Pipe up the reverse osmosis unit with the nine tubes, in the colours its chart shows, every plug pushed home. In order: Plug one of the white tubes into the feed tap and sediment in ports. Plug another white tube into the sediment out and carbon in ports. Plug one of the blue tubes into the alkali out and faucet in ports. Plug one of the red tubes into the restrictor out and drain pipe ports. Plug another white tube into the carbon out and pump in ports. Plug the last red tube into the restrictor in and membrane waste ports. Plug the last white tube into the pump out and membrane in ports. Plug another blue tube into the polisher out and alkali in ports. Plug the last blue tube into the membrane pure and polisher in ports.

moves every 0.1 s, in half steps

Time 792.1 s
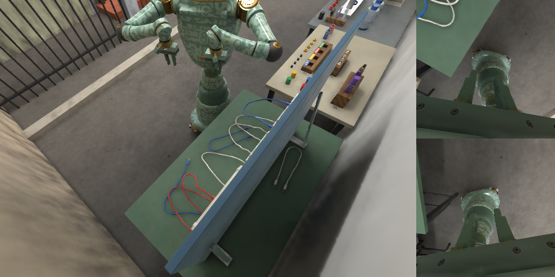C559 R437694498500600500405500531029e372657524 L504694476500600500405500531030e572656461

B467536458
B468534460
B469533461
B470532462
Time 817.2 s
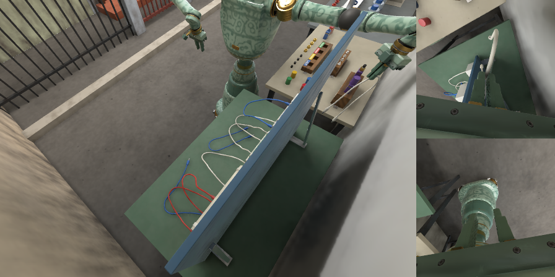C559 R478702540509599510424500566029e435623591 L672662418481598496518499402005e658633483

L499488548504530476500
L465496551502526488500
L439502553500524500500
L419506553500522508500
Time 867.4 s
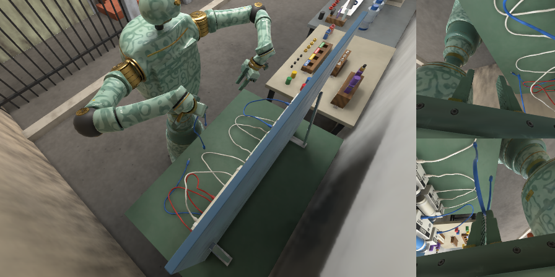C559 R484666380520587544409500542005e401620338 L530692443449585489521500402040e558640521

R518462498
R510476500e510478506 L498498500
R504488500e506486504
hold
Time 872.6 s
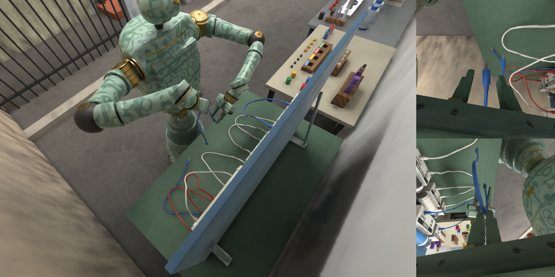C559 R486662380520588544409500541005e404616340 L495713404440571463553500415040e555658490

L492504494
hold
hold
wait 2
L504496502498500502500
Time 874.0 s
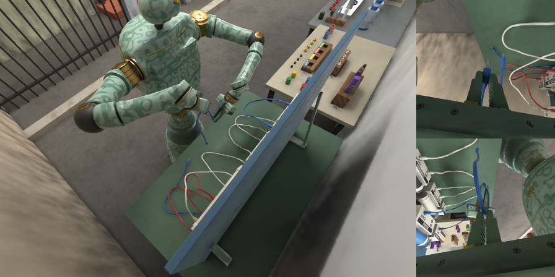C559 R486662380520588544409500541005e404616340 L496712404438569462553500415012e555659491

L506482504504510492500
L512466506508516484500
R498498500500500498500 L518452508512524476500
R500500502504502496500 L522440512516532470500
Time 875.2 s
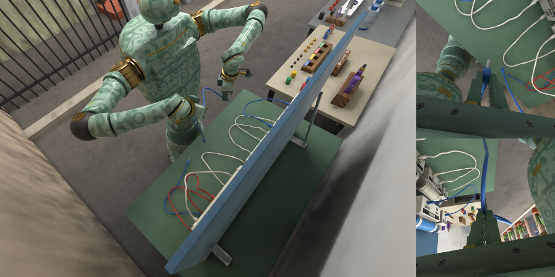C559 R487662382537572559415500553005e395625338 L511676410491600500489499401012e548615475

R504498506520510488500 L524422496493540464500
R504498506518510488500 L520418478491542468500
R504500506516510488500 L517416460490544470500
R502498504514510490500 L513412446488546474500e474478474
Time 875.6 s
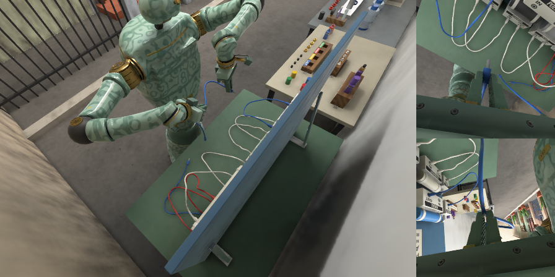C559 R488662383547560564419500559005e390631337 L516659406514599493458500409012e542604474

R500498504512508492500 L511410438488546478500
L511412434486546480500
R502500502502502498500 L511414434484546480500
L509420442484542484500
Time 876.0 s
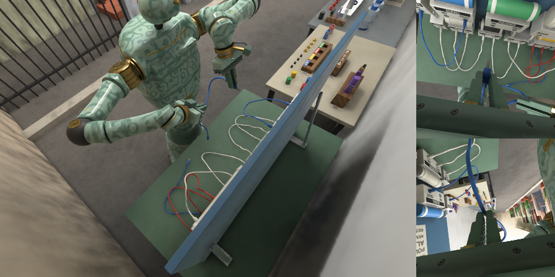C559 R489662383552554566422500562005e388633338 L518640392524594477430500429012e537602468

L509432450486534488500
L505452464488524492500
L504470478492516494500
L502486490
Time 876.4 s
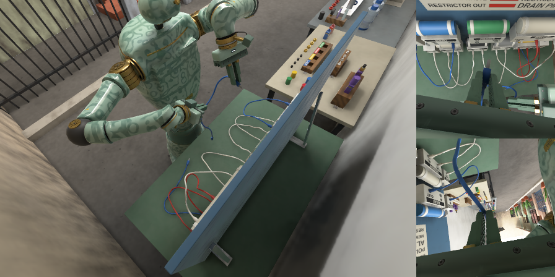C559 R489662383552554566422500562005e388633338 L519629384524590465417501444012e535602465

L500496496498502500500
hold
hold
hold
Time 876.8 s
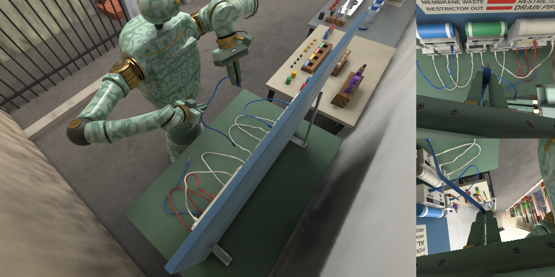C559 R489662383552554566422500562005e388633338 L520629383524590464417500445012e535603465

hold
hold
L500498502
hold
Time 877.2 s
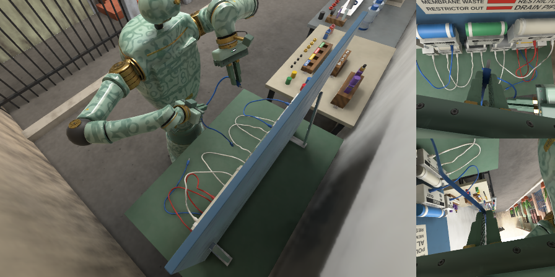C559 R489662383552554566422500562005e388633338 L520629383524590464417500445012e535603465

hold
hold
hold
hold
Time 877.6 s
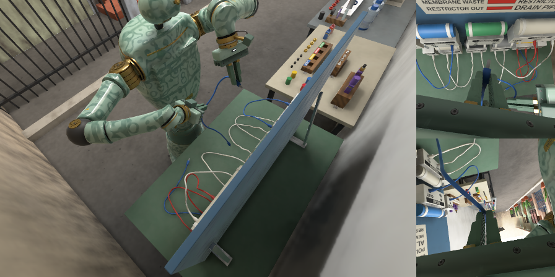C559 R489662383552554566422500562005e388633338 L520629383524590464417500445012e535603465

R498500500500500500535
hold
hold
R500498502
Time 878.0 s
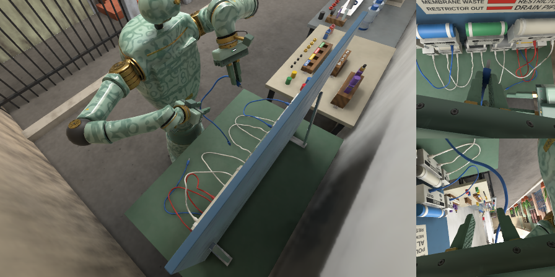C559 R488662383552554566422500562040e388633338 L520629383524590464417500445012e535603465

hold
R494496496
R488494486
R478490472
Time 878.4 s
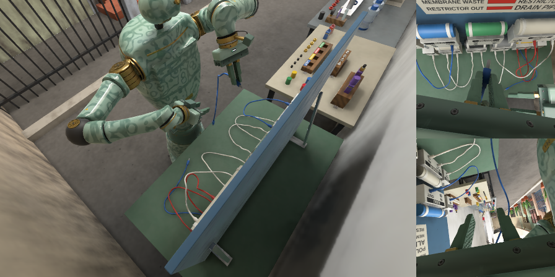C559 R487661382552554566422500562040e386633338 L520629383524590464417500445012e535603465

R469490462500498500500
R465508457496496502500
R465532457494494506500
R473564462490490508500
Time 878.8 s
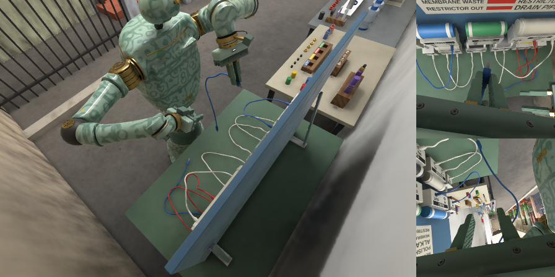C559 R480663373550557566420500560040e380635339 L520629383524590464417500445012e535603465

R484592472486488510500
R494608484484486510500
R504614494484486510500e536514489
R512616508484486508500e550516489
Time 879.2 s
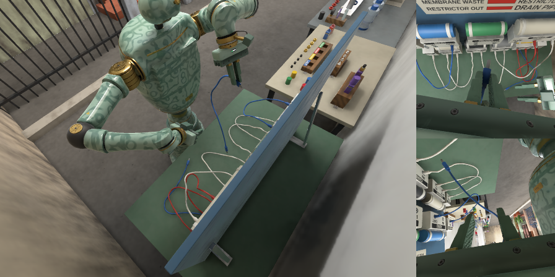C559 R478685369539566564415500552040e385639338 L520629383524590464417500445012e535603465

R520614518486486508500e560522489 Le502508498
R522604520488486506500e562528491
R520590518488488504500e554524493
R516562514492492502500e540516497
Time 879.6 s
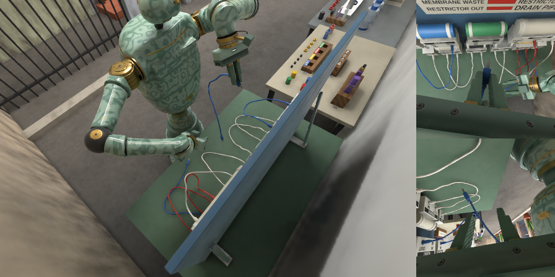C559 R483708373529573562409500542040e398644336 L520628383524590464417500445012e535603465

R510538510494496502500
R504516506
L498500502
R500500500
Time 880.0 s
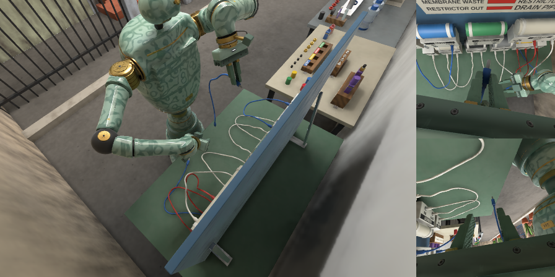C559 R484713374527575561409500540040e401646336 L519629383524590464417500445012e535604465

hold
hold
hold
hold
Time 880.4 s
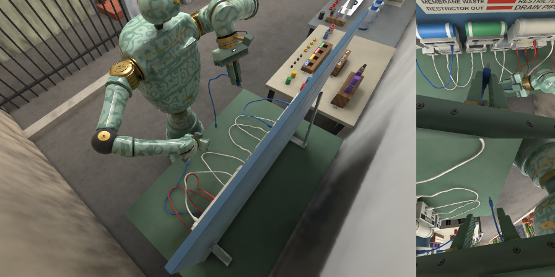C559 R484713374527575560409500541040e401646336 L519629383524590464417500445012e535603465

hold
hold
hold
hold
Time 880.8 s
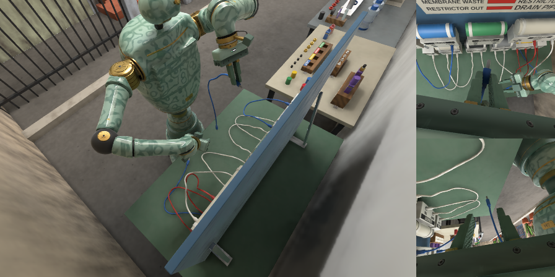C559 R484713374527575560409500541040e401646336 L520629383524590464417500445012e535603465

hold
hold
hold
hold
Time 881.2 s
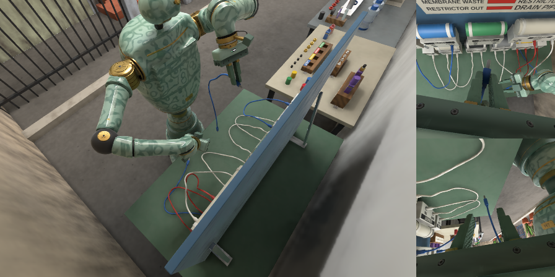C559 R484713374527575560409500541040e401646336 L519629383524590464417500445012e535603465

hold
hold
hold
hold
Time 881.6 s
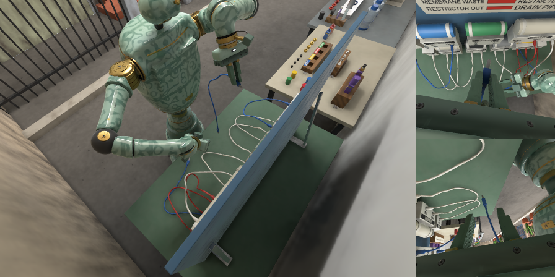C559 R484713374527575560409500541040e401646336 L519629383524590464417500445012e535603465

hold
hold
hold
hold
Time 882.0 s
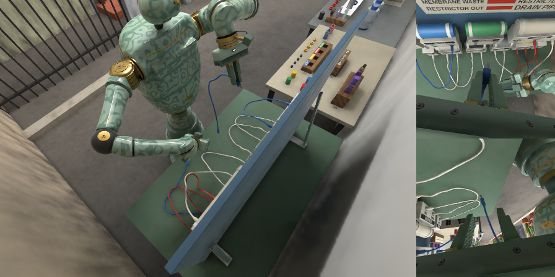C559 R484713374527575560409500541040e401646336 L519629383524590464417500445012e535603465

hold
hold
hold
hold
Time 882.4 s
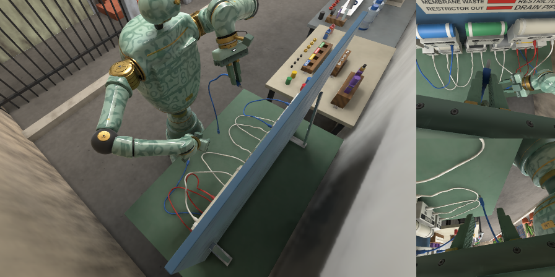C559 R484713374527575560409500541040e401646336 L519629383524590464417500445012e535603465

hold
hold
hold
hold
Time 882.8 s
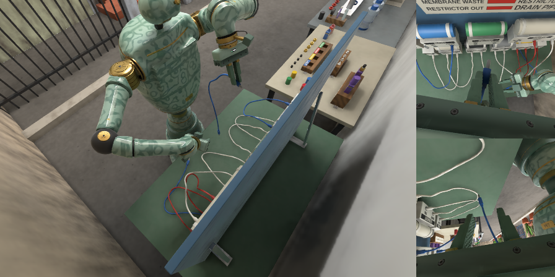C559 R484713374527575560409500541040e401646336 L519629383524590464417500445012e535603465

hold
hold
hold
hold
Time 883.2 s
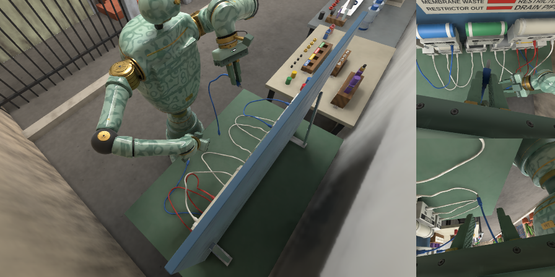C559 R484713374527575560409500541040e401646336 L519629383524590464417500445012e535603465

hold
hold
hold
hold
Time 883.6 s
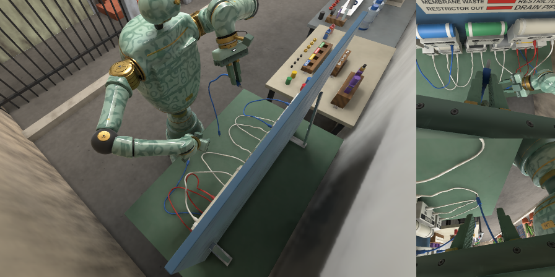C559 R484713374527575560409500541040e401646336 L519629383524590464417500445012e535603465

hold
hold
hold
hold
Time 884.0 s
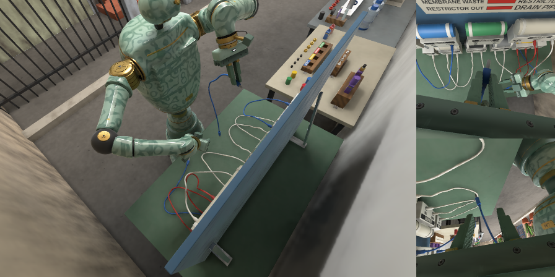C559 R484713374527575560409500541040e401646336 L519629383524590464417500445012e535603465

hold
hold
hold
hold
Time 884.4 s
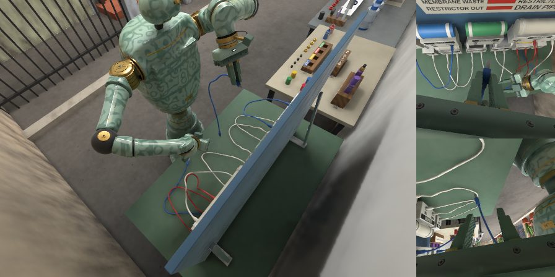C559 R484713374527575560409500541040e401646336 L519629383524590464417500445012e535603465

hold
hold
hold
hold
hold
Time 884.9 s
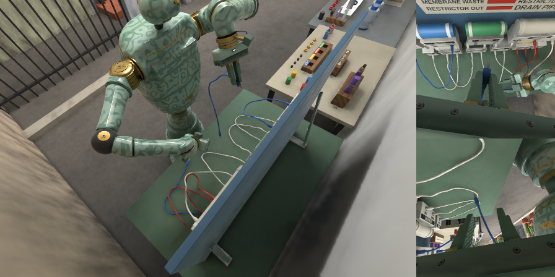C559 R484713374527575560409500541040e401646336 L519629383524590464417500445012e535603465

R508508506502496500500
R520520512504492498500
R538536519506488496500
R550550525510484496500
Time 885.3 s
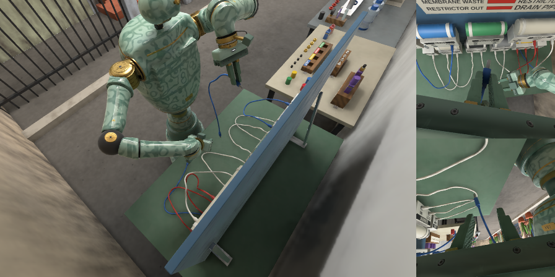C559 R488717376524573564407500536040e408649336 L519628383524590464417500445012e535603465

R557556531512482496500
R557554531510482496500e576568527
R542542523508486496500e554564527
R526528516506492498500e532548521
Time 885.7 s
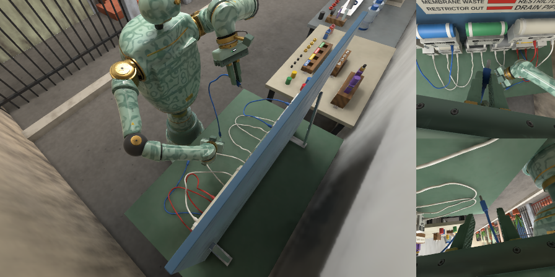C559 R499728382517567573403500523040e423662341 L520629383524590464417500445012e535604465

R512512508e514524512
hold
hold
hold
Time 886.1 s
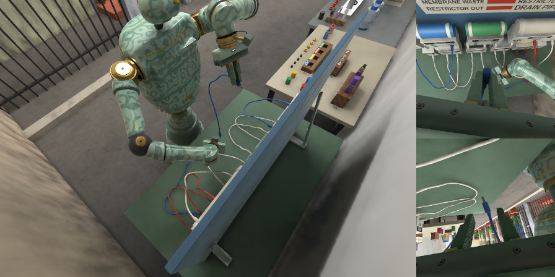C559 R501730383516566574402500522040e425665342 L519628383524590464417500445012e535603465

R502506510498500500500
R504514522
R507522536496500500500
R509526546
